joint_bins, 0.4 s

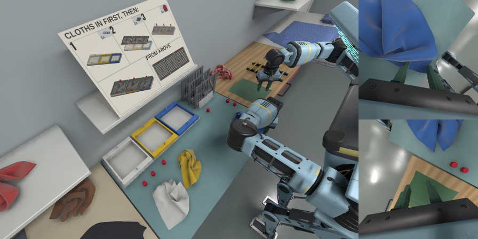R joints 120 54 -97 103 93 -88 -81, 500 -292 140, -1 0 -100, 77 64 -1, 39. L joints 109 -1 -103 95 83 -79 26, 379 -79 23, 0 2 -100, -95 -32 -1, 45. Torso joints 428. Base. Camera 282 596 821, 50 -42 -76, -71 -69 -9

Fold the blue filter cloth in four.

128 128 128 128 128 128 128 91 126 129 128 126 128 129 124 105 128 128 128 128
